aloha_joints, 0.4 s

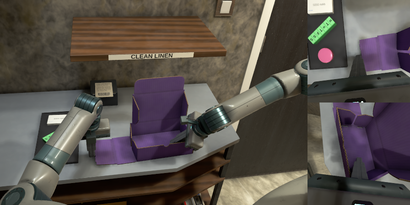R joints 94 31 -114 117 -135 57 -139, 645 -64 19, 54 23 -81, 78 -50 37, 0. L joints 66 36 -61 89 63 -94 34, 712 245 16, 20 -3 -98, -19 -98 -1, 0. Torso joints 665. Base. Camera -70 409 827, 72 -37 -59, -42 -91 6
[1.147, 0.631, -1.066, 1.561, 1.097, -1.633, 0.596, 0.00, 1.646, 0.540, -1.994, 2.036, -2.358, 0.995, -2.421, 0.00, 0.665, 0.000, 0.000, 0.000]

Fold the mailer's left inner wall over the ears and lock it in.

[1.156, 0.636, -1.037, 1.562, 1.172, -1.616, 0.599, 0.00, 1.624, 0.531, -2.003, 2.013, -2.364, 0.981, -2.423, 0.00, 0.665, 0.000, 0.000, 0.001]
